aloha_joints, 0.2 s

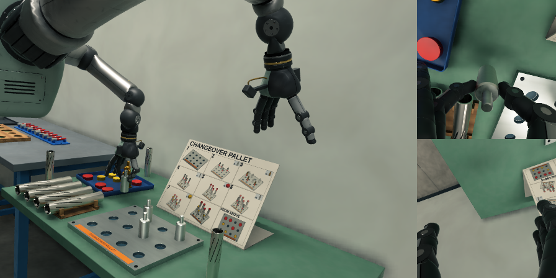R joints 144 64 -133 105 -74 10 37, 563 -425 426, 35 0 -94, 1 100 0, 126, tips 0 -75 145, 23 74 147, 0 74 147, -23 74 147. L joints 87 46 -116 109 -65 -11 -95, 453 249 106, 0 1 -100, 42 -91 -1, 25, tips 0 23 144, 23 -84 143, 0 -19 146, -23 -79 145. Torso joints 875. Base. Camera -30 -970 524, 56 81 -18, 83 -55 12
[1.518, 0.809, -2.016, 1.895, -1.129, -0.195, -1.651, 0.20, 0.000, 0.023, 0.144, 0.023, -0.084, 0.143, 0.000, -0.019, 0.146, -0.023, -0.079, 0.145, 2.507, 1.119, -2.328, 1.824, -1.291, 0.177, 0.644, 1.00, 0.000, -0.075, 0.145, 0.023, 0.074, 0.147, 0.000, 0.074, 0.147, -0.023, 0.074, 0.147, 0.875, 0.000, 0.000, 0.000]

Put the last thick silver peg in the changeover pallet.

[1.503, 0.688, -1.982, 1.908, -1.161, -0.203, -1.515, 0.08, 0.000, -0.005, 0.131, 0.023, -0.089, 0.140, 0.000, 0.021, 0.123, -0.023, -0.079, 0.145, 2.508, 1.119, -2.328, 1.823, -1.291, 0.179, 0.643, 1.00, 0.000, -0.075, 0.145, 0.023, 0.074, 0.147, 0.000, 0.074, 0.147, -0.023, 0.074, 0.147, 0.874, 0.000, 0.000, 0.000]
